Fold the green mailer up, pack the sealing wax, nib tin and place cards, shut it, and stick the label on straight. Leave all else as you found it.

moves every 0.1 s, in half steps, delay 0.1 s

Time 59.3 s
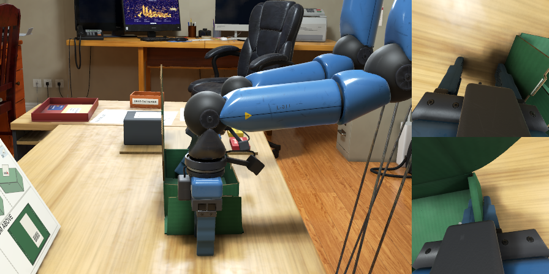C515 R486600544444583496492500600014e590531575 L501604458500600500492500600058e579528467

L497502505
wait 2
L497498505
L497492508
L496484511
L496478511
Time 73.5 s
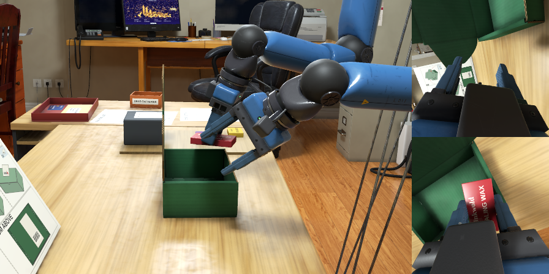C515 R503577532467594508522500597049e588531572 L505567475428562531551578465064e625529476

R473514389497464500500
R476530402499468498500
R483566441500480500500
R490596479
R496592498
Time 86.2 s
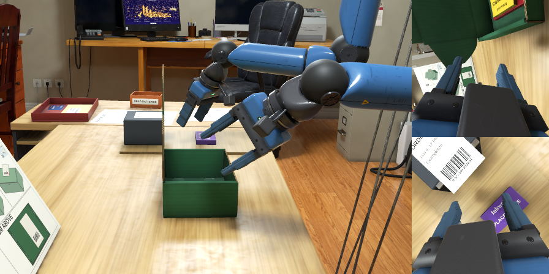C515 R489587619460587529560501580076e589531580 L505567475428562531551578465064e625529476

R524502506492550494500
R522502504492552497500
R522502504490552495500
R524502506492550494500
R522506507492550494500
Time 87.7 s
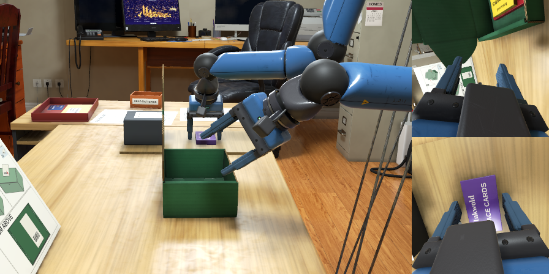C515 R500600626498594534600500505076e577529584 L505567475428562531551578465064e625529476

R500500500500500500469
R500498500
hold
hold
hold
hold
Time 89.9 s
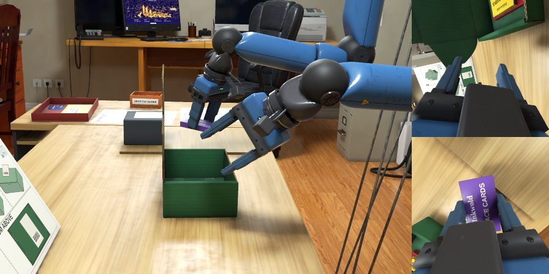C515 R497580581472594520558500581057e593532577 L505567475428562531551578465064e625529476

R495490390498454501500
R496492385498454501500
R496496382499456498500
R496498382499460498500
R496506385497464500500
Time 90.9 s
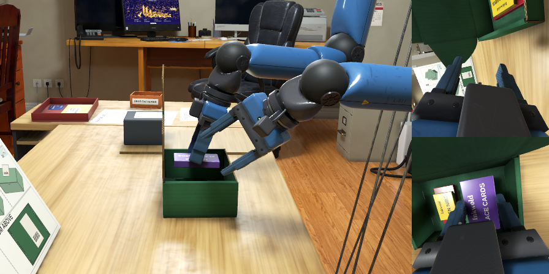C515 R495589527466594498492499600057e583530570 L505567474428562531551578465064e625529476

R497556503
R500524503
hold
hold
L497500500
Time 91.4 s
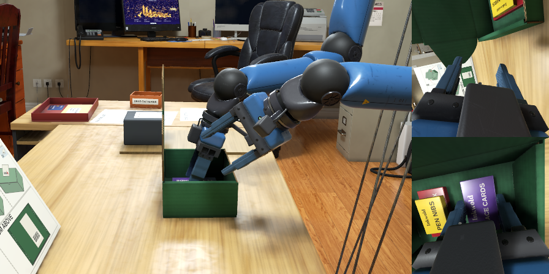C515 R494600527466594497492500600057e582530569 L506567475428561531551578465064e625529476

R498500501500500500500
hold
hold
R500500500
R500500500500500500525
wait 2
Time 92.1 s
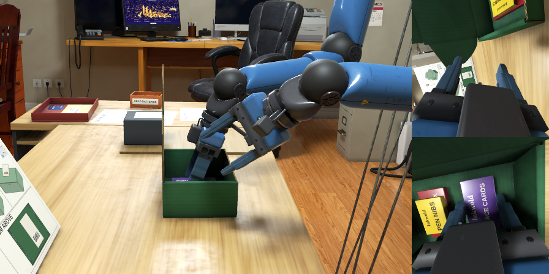C515 R494600527466594497492500600057e582530569 L505567475428562531551578465064e625529476

hold
hold
hold
hold
R507468502
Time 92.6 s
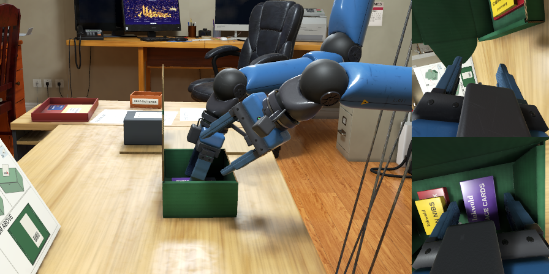C515 R494600527466594497492500600082e582530569 L505567475428562531551578465064e625529476

R514422504
R517394504504494502500
R515386505511484504500
R511396506522468510500
R505414509533450517500
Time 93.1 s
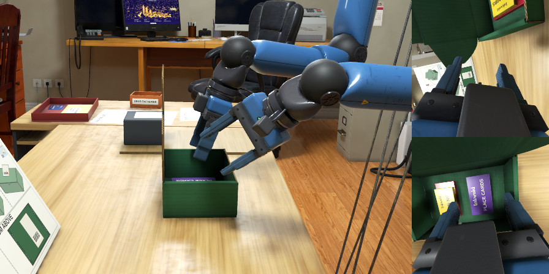C515 R497580528464593498486497599082e586531571 L505567475428562531551578465064e625529476

R504424510538440520500 L497504524
R502426509541436520500 L492512558
R497428508541438520500 L491520572
R488428508540438521500 L491526569
R477428504538438520500 L492530549
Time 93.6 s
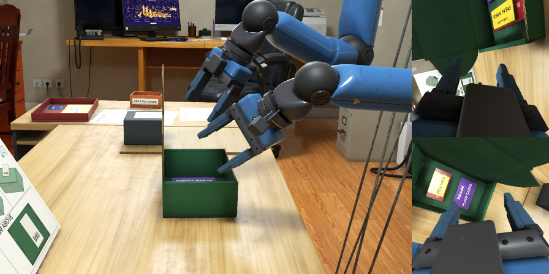C515 R498558530447585505442459570082e590531573 L504570485428562531552578465064e626529472

R467428502538438520500 L497530524
R459430501540438521500 L500526506
R453434498540440521500 L500520500
R439474497530454516500 L503516500
R422528496518474508500 L508518501
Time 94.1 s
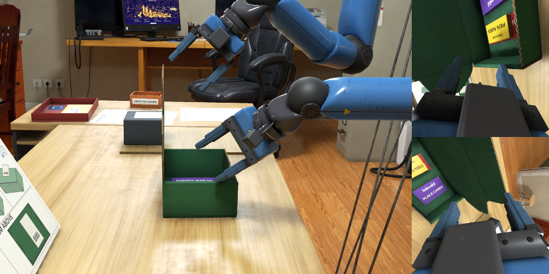C515 R488538531430572497428431509082e589531572 L503577491428561531551578465063e624529469

R424556494507490502500 L508520501
R439558494
R465540496
R487516498498500501500
R499504498
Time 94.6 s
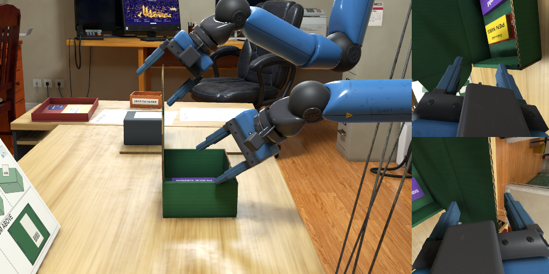C515 R472548530429570494431428494082e581530569 L503578491427560531550579465062e625529469

hold
hold
hold
hold
R499502498
hold
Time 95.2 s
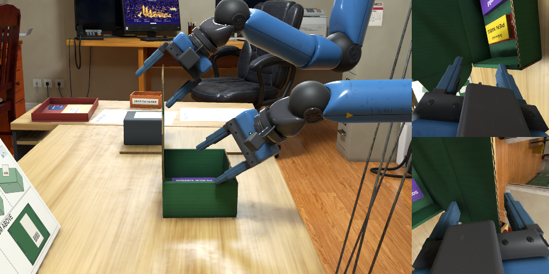C515 R472549530428569494431428495082e582530570 L503578491426560531550579465062e625529469

hold
R497500500500500500460
R497500500500500500460
R499500498500500500460
hold
R499500498500500500460
R500502500502500499490
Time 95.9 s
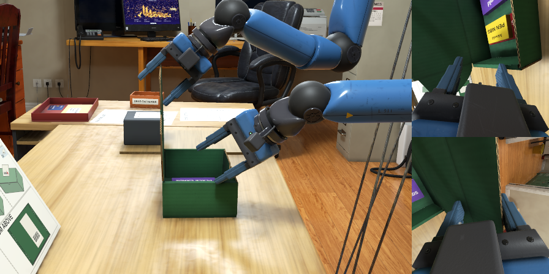C515 R471549529428569494431428495060e581530569 L503578491426560531550579465062e625529469

R498508501502500499490
R494510500500500500490
R494508500500500500490
R497508500500500500490
R497508500500500500490
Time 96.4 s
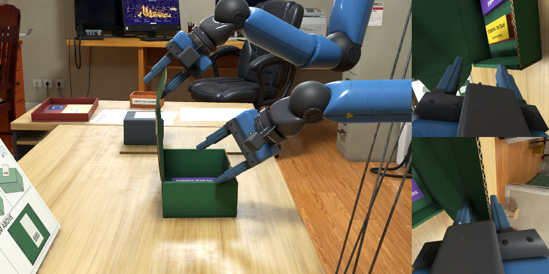C515 R472548529428569494431428495034e581530569 L503578491426560531550580465062e625529469

R497506500500500500490
R496500501500500503490
R496500501500500503490
R494494500500500503492
R496494501500500503492
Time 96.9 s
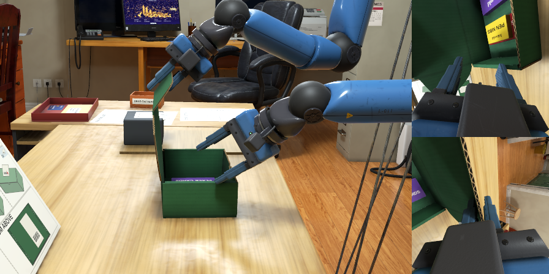C515 R472550529429570494430429494016e581530569 L503578491426560531550579466062e625529469

R494492502500500503495
R493494501498502504495
R493494501500502506500
R496496501498502523500
R501498502495502546500
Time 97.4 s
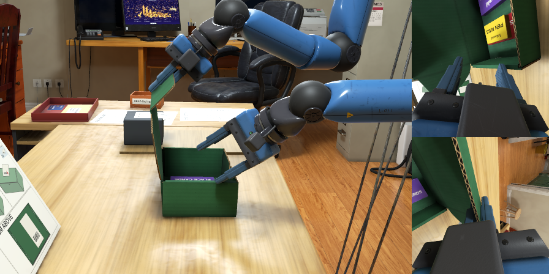C515 R472550529429571494430429494007e581530569 L503578491426560531550579466062e625529469

R505498503496502556500
R503498503496502554500
R498502501495502549500
R497506500497502545500
R496506498497500537500
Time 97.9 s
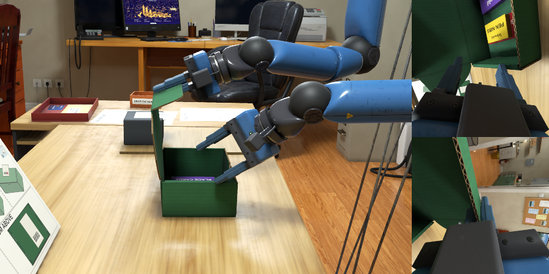C515 R473551530406533493467406498007e595532577 L503578491426559531549580465062e625529469

R497506500496502532500
R497508500498502531500
R497510500499502530500
R494512500499504530500
R490516501498504531500
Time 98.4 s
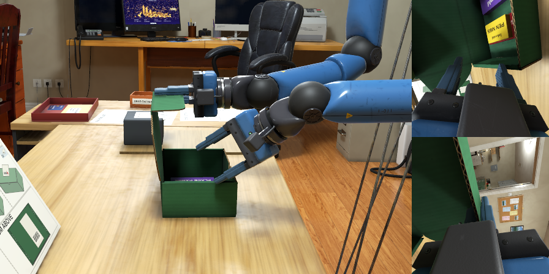C515 R473551530400501492499400500007e596532577 L503578492426560531550580465062e625529469

R490518501498502531500
R493518498499502520500
hold
hold
hold
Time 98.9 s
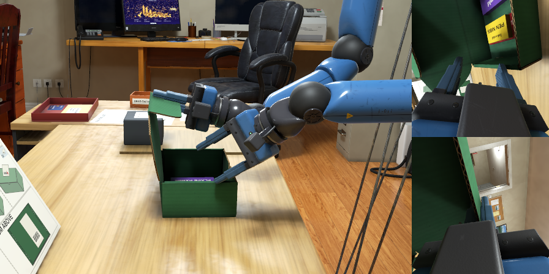C515 R472552529403477491522403502006e589531573 L503578492426559531549580465062e625529469

R510512502503504482540 L509518498
R522506504502504466540
R527502503503504463540
R523492502504504468540
R520488501502502469535
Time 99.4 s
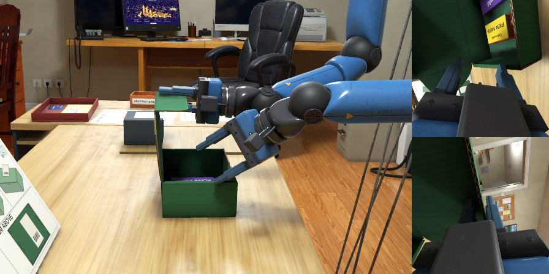C515 R476552530400497492503400500029e597532578 L503578491426560531550580466062e625529469

R521490503502502469500
R523490502502500466500 L509508498
R525490502503500463500 L509500498
R526492509505500464500 L505486490
R514496541508496469500 L497460463496498498500
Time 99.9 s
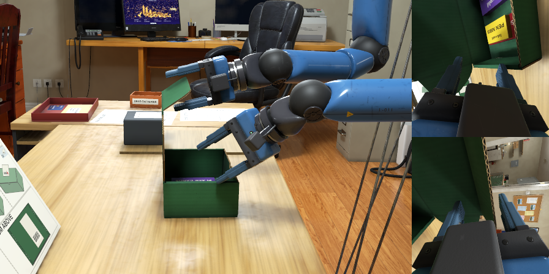C515 R482549531404528493472404498064e603532582 L504577491427561531551579465063e625529469

R500500574512492477500 L485438439494492500500
R491504590516492481500 L463432439490480501500
R481502588518490481500 L443430446486472502500
R464502581524486482500 L431430448484468503500
R450506570528482484500 L427438452484468503500
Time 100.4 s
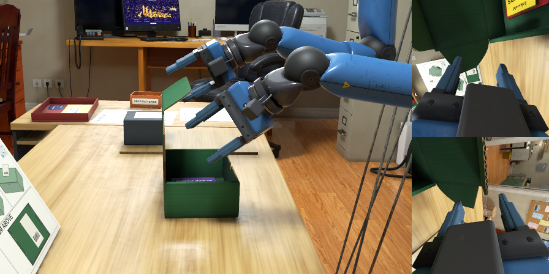C515 R482549549414550492451414485064e606531581 L497562478424563517555576466064e621530471

R438516554527484485500 L419460462486474502500
R431528533522488489500 L412486475489480502500
R430542505513494494500 L411518492494488502500
R439546484 L422538504
R467528483 L457528505
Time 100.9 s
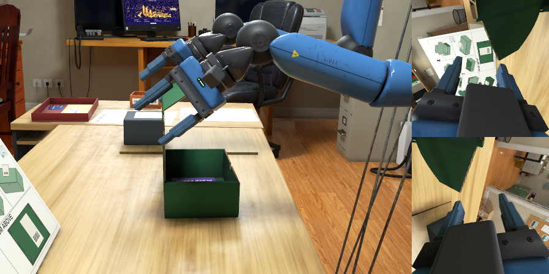C515 R465555561421562493445426462064e589531577 L474555470421561494560574471064e599532471

R492508494 L489510502
hold
L506498500
hold
hold
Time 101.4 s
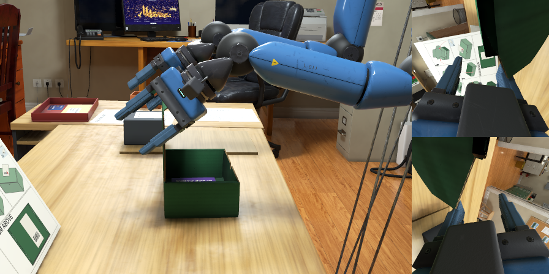C515 R461558559421561494445426461064e585531576 L468558470421561493560574471064e594531471

hold
L498502501
hold
hold
L502500499
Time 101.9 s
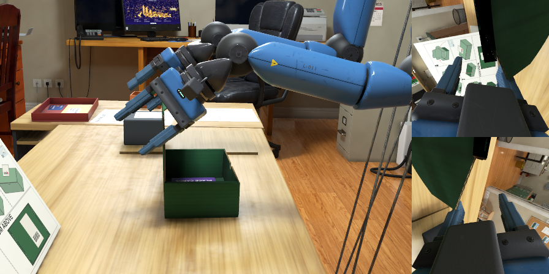C515 R460559559421562494445426461064e585531576 L468559470421561493560574471064e594531471

hold
R500500494500498500500 L502502499
R503502485 L504502502500498500500
R504502480 L505500506
R506500482 L506500510
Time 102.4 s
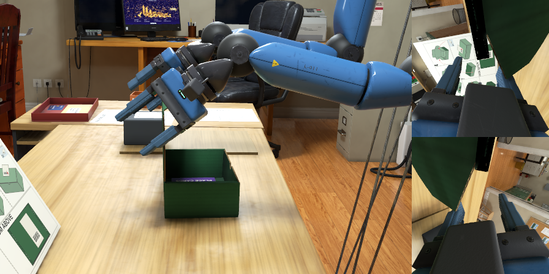C515 R461559558421561493445426461064e585531576 L468559470421561493560574471064e594531471

R511498488 L508500512
R513498494 L511500509
R519500491 L518500511
R523500490 L522500516
R531500481497492500500 L527498525502508499500
